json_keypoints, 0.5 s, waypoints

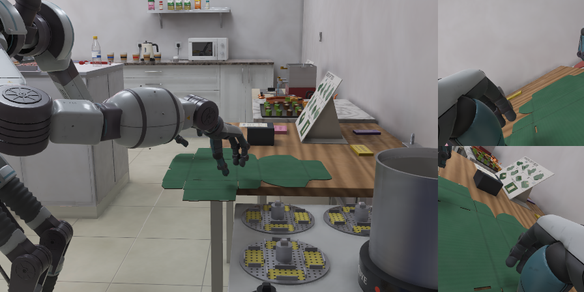R 772 -121 107, 17 18 -97, 56 79 24, 43, tips 22 26 153, 30 90 155, 6 90 155. L 620 140 134, 59 -2 -81, -81 -7 -59, 44, tips 21 -26 154, 30 -90 155, 6 -90 155. Base. Camera 798 -1400 492, -5 97 -25, 100 5 -1
{"right": {"points": [751.4, -142.2, 222.9, 753.7, -145.9, 98.8, 789.4, -95.7, 114.2], "thumb": [21.6, 26.1, 152.8], "index": [29.7, 89.9, 154.7], "middle": [6.0, 90.1, 154.5]}, "left": {"points": [549.4, 142.2, 230.7, 594.4, 138.1, 115.1, 645.6, 142.6, 152.3], "thumb": [21.4, -26.0, 153.5], "index": [29.7, -89.8, 154.7], "middle": [5.7, -90.1, 154.5]}, "base": [0.0, 0.0, 0.000]}

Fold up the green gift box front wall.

{"right": {"points": [735.1, -72.4, 221.3, 738.0, -95.1, 99.3, 753.3, -33.7, 104.7], "thumb": [21.6, 25.9, 152.9], "index": [29.7, 90.4, 154.5], "middle": [6.0, 89.7, 155.0]}, "left": {"points": [477.8, 85.5, 199.4, 528.1, 85.0, 85.9, 577.7, 85.3, 125.7], "thumb": [21.7, -26.3, 153.5], "index": [29.6, -89.4, 154.5], "middle": [5.8, -89.6, 155.0]}}
